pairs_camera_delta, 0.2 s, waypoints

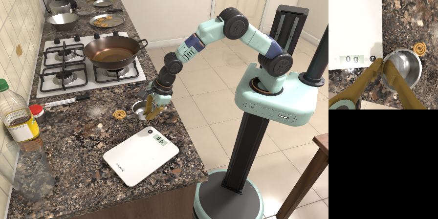R -56 20 875, -37 72 58, -45 -69 57, 2. Camera 1593, 0 -75 -66

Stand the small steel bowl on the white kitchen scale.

position x=+3 y=+39 z=-43 rotation rx=-1.0 ry=-5.6 rz=-5.0 grip=-2
